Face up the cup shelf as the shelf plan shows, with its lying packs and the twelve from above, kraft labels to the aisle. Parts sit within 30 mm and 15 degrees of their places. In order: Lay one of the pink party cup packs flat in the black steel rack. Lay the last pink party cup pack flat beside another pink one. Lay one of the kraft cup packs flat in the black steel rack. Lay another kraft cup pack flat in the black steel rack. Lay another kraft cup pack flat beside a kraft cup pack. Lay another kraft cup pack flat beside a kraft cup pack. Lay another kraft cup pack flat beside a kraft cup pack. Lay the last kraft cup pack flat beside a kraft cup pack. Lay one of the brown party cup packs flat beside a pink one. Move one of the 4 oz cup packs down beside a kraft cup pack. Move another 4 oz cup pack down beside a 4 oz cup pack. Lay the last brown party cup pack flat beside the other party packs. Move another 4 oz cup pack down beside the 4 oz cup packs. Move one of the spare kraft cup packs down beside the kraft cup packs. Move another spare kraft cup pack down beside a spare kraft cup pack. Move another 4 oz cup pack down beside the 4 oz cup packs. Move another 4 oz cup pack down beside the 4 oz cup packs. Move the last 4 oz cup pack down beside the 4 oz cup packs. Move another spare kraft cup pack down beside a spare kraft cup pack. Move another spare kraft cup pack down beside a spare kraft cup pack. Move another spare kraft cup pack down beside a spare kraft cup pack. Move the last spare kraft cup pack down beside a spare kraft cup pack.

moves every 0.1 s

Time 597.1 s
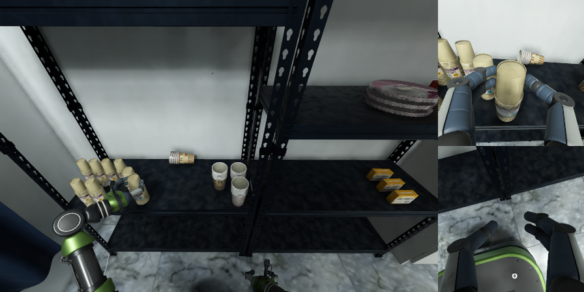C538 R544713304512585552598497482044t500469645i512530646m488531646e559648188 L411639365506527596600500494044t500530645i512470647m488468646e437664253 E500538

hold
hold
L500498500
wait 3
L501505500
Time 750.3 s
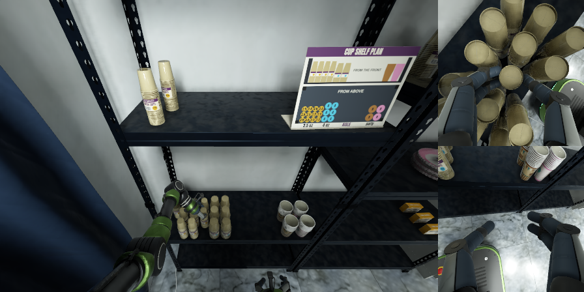C538 R557712296531574560594468490055t500463646i512535646m488536646e565642178 L479721377542587526553500415032t500525645i512476646m488476646e447645296 E500538

L500501499t500501500i500499500m500499500
Lt500502500i500498500m500498500
Lt500503500i500497500m500497500
Lt500504500i500496500m500496500
hold
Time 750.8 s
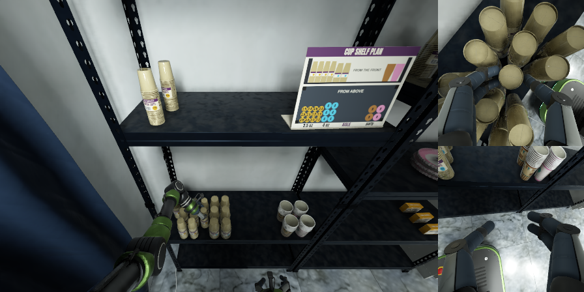C538 R557712296531574560594468490055t500463646i512535646m488536646e565642178 L479721377542587526553500415039t500529645i512473647m488473646e447645296 E500538

Li500497500
hold
Lt500501500m500499500
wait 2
R498489510500501501500 L500491499
R496477521500501502500 L500482499
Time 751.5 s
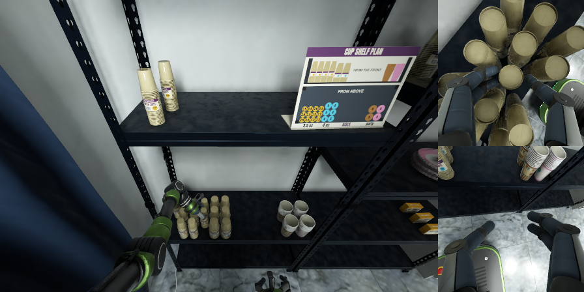C538 R557711297531574560594468490055t500463646i512535646m488536646e565642178 L479721377542587526553500415044t500531645i512470647m488470647e447645295 E500538

R493463533500502503500 L500472499
R492456539499503504500 L500468497500499501500
R492450543499503504500 L501469484501494504500
R493448544500504504500 L501474468502488507500
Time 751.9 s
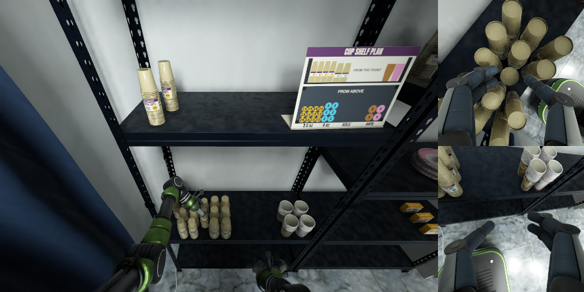C538 R554698309530575559595472488055t500463646i512535646m488536646e564650188 L479711376540588527554501416044t500531645i512470647m488470647e448649290 E500538

R494447544500504504500 L499484451503483508500
R496447543500504505500 L496493441504481508500
R500448542499503505500 L492502437504480508500
R503450541499503505500 L489508437504479508500
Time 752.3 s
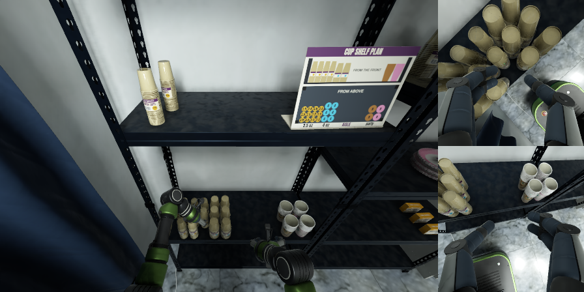C538 R552681324528577557596477484055t500463646i512535646m488536646e561659207 L478708359525590537570510429044t500531645i512470647m488470647e449661265 E500538

R507454537500502505500 L487511441504480507500
R511458533500502505500 L487512445504482506500
R514460528500502505500 L487513449503484505500
R517461525500501505500 L487513451503485505500
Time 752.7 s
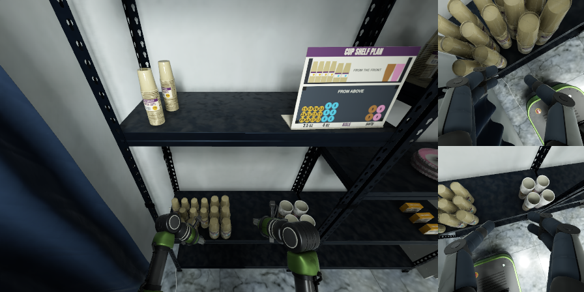C538 R555666336525579556597483481055t500463646i512535646m488536646e558664228 L473712340509589544582519447044t500531645i512470647m488470647e448665239 E500538

R520460523501501506500 L484514451503485505500
R524458522502501506500 L481515449503484505500
R529453520503502508500 L477516446503483505500
R533449518505502509500 L474517445503482505500
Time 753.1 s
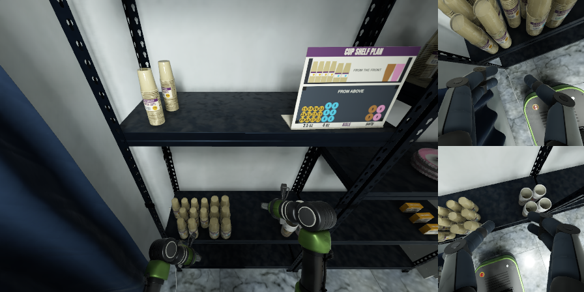C538 R563652344519580557598491480055t500463646i512535646m488536646e560664246 L467717323495588547590525463044t500531645i512470647m488470647e446662217 E500538

R537446514506502510500 L471517446503482505500
R539444510507502509500 L470515449502483504500
R540443506508502509500 L473513456502485503500
R539443502509502509500 L478510465501488503500
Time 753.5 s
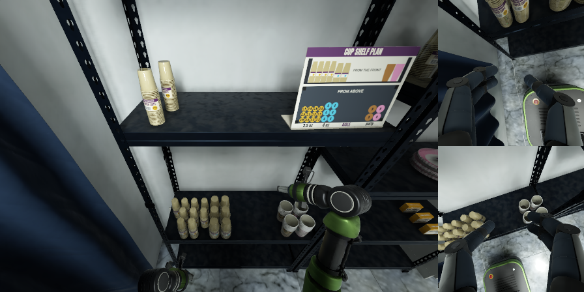C538 R573636349512578562597502478055t500463646i512535646m488536646e568661264 L458722308482586547593530480044t500531645i512470647m488470647e445656198 E500538

R538442498509502509500 L487506478501492502500
R536441495509503508500 L493502489
R534440491509503507500
R531440489508503506500 L499500499
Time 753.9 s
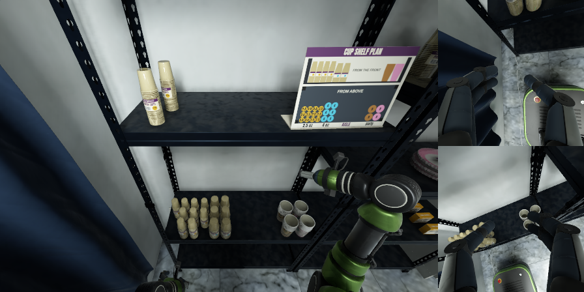C538 R587614348505571570596516476055t500463646i512535646m488536646e581655275 L454724301477585546594532489044t500531645i512470647m488470647e445653193 E500538

R528439486507503505500
R526438484506504504500
R522436485506504503500
R519435487506505501500
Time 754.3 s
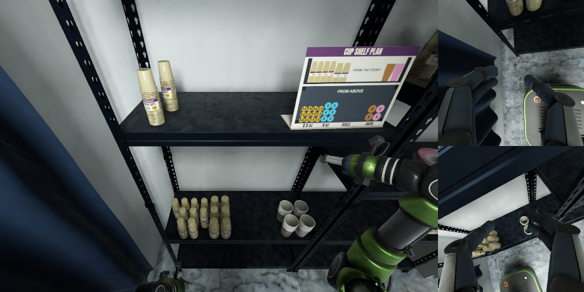C538 R597593344505566575593524474055t500463646i512535646m488536646e598644283 L454724301476585546594532489044t500531645i512470647m488470647e445653193 E500538

R516433492505505500500
R515433497504505500500
R513433503504505500500
R513433508504505500500
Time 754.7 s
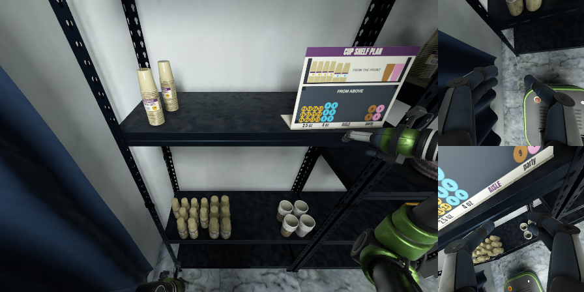C538 R602570343509562578592526469055t500463646i512535646m488536646e612626293 L454724301476585546594532489044t500531645i512470647m488470647e445653193 E500538

R512433512504506500500
R512433515503506500500
R511433517503506500500
R511434518503506499500
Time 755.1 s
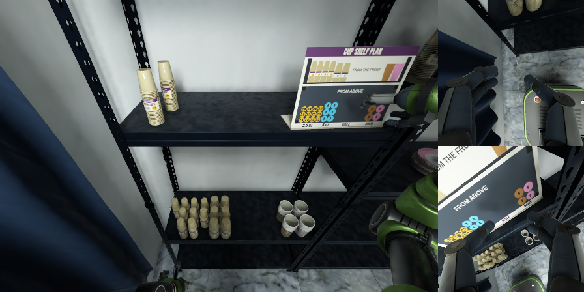C538 R607548348513560579589527464055t500463646i512535646m488536646e619605302 L454724301476585546594532489044t500531645i512470647m488470647e445653193 E500538

R510434519503506499500
R510434520503506499500
R510435522502506499500
R510437525502506499500
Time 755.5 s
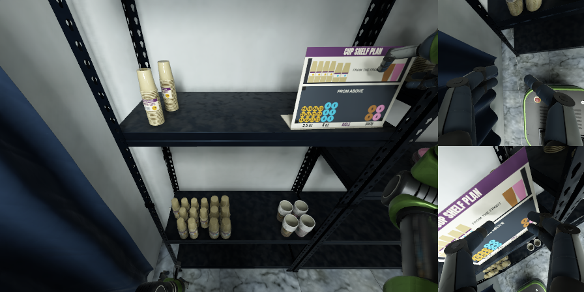C538 R611526356519558579587527459055t500463646i512535646m488536646e620584308 L454724301476585546594532489044t500531645i512470647m488470647e445653192 E500538

R509441532501507498500
R509447540500508498500
R509456549498508497500
R509468556496509497500
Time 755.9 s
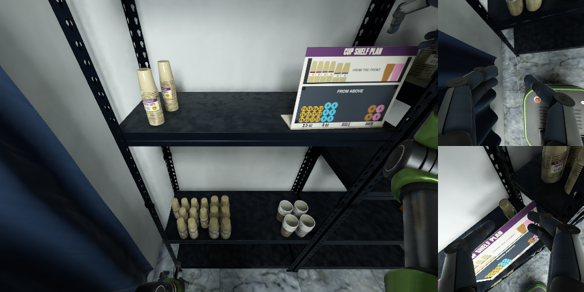C538 R615508369526559577584526452055t500463646i512535646m488536646e614565315 L454724301476585546594532489044t500531645i512470647m488470647e445653193 E500538

R511486561495509497500
R512503562494510498500
R514520560492510498500
R515532555489510499500
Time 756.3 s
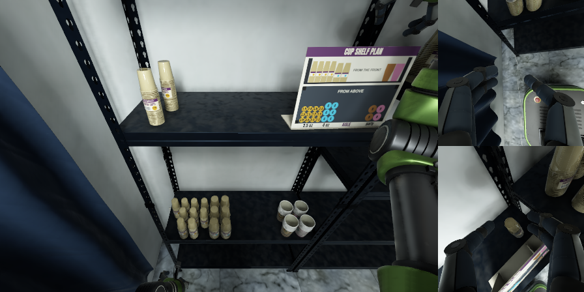C538 R619505387534563570579521443055t500463646i512535646m488536646e603557321 L454724301476585546594532489044t500531645i512470647m488470647e445653192 E500538

R516539547485510501500
R517541539482511502500
R516540529481510504500
R514538522481509505500
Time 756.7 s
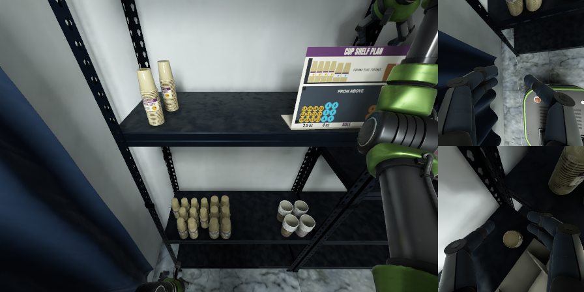C538 R624519407541576550570508429055t500463646i512535646m488536646e595552326 L452723305477585547594532489044t500531645i512470647m488470647e442652196 E500538

R510533515484507506500
R507527510487505505500
R504518505492503504500
R501509502
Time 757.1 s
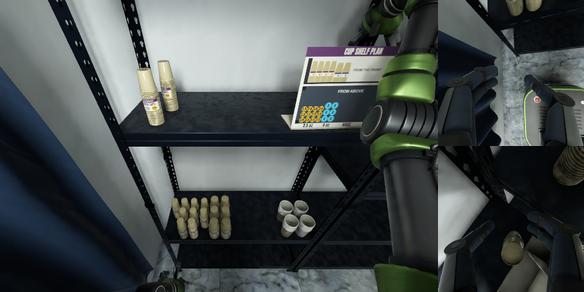C538 R627529411539585534565501424055t500463646i512535646m488536646e593545325 L452723305477585547594532489044t500531645i512470647m488470647e442652196 E500538

R500503500
hold
hold
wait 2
R498499498
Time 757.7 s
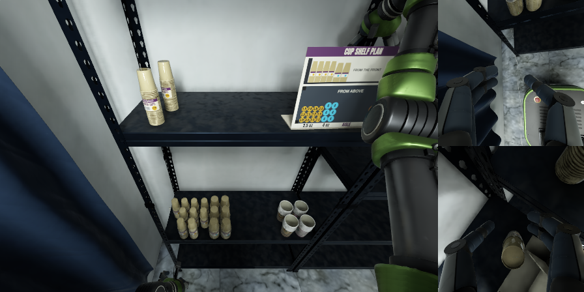C538 R629531408538587533565500424055t500463646i512535646m488536646e595545322 L454724301476585546594532489044t500531645i512470647m488470647e445653192 E500538

R496499497 L499500500
hold
hold
hold
L499500499
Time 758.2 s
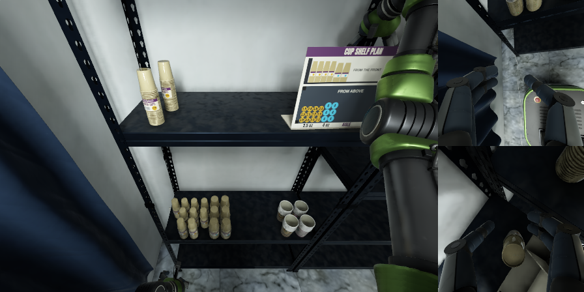C538 R628531408538587533565500424055t500463646i512535646m488536646e595546322 L454724301476585546594532489044t500531645i512470647m488470647e445653192 E500538

hold
hold
R494500494
R488501490
R484502486
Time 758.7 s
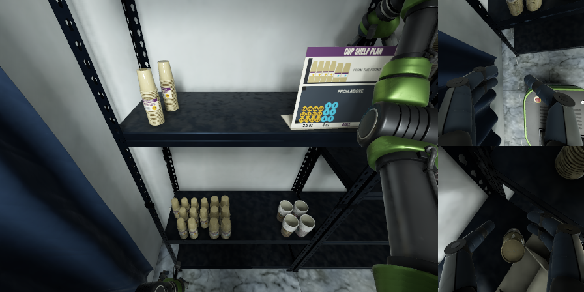C538 R626532406538586533565500424055t500463646i512535646m488536646e595548323 L453724301476585546594532489044t500531645i512470647m488470647e445653192 E500538

R483502485
R484502486
R485501487t500503500i500498500m500498500
R487501489t500505500i500496500m500495500
